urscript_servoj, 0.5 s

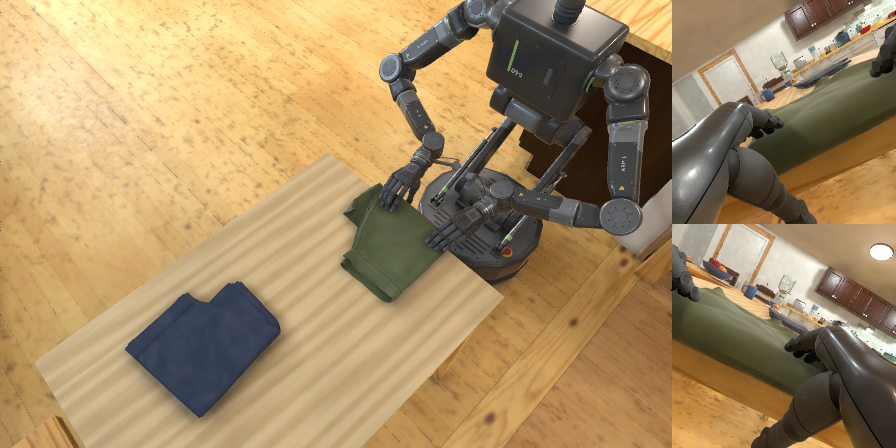R joints 36 35 -74 106 -43 -57 101, 512 -66 744, 64 21 -74, 75 0 66, 96, tips 15 -12 123, 21 106 124, 4 107 126, -13 107 122, -28 104 102. L joints 52 39 -94 107 -39 -64 114, 515 88 744, 64 -21 -74, -76 0 -66, 96, tips 15 12 123, 21 -105 124, 4 -107 125, -13 -107 121, -28 -104 102. Torso joints 232. Base. Camera 1221 409 1965, -36 -39 -85, -73 69 -1
servoj([0.6331, 0.6060, -1.2972, 1.8516, -0.7425, -0.9949, 1.7558]) # right
rq_move(0) # right
set_thumb([0.015, -0.012, 0.123]) # right
set_index([0.021, 0.106, 0.124]) # right
set_middle([0.004, 0.107, 0.126]) # right
set_ring([-0.013, 0.107, 0.122]) # right
set_little([-0.028, 0.104, 0.102]) # right
servoj([0.9120, 0.6847, -1.6422, 1.8661, -0.6809, -1.1222, 1.9885]) # left
rq_move(0) # left
set_thumb([0.015, 0.012, 0.123]) # left
set_index([0.021, -0.105, 0.124]) # left
set_middle([0.004, -0.107, 0.125]) # left
set_ring([-0.013, -0.107, 0.121]) # left
set_little([-0.028, -0.104, 0.102]) # left
set_torso([0.232])
set_base([0.000, 0.000, 0.0000])

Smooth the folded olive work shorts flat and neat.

servoj([0.6191, 0.6048, -1.2984, 1.8454, -0.7734, -0.9928, 1.7741]) # right
set_middle([0.003, 0.106, 0.125]) # right
set_ring([-0.013, 0.106, 0.121]) # right
servoj([0.9077, 0.6818, -1.6589, 1.8583, -0.7055, -1.1327, 2.0067]) # left
set_thumb([0.015, 0.013, 0.123]) # left
set_middle([0.005, -0.106, 0.125]) # left
set_ring([-0.012, -0.106, 0.122]) # left
set_little([-0.028, -0.104, 0.103]) # left
set_base([0.000, 0.000, 0.0001])
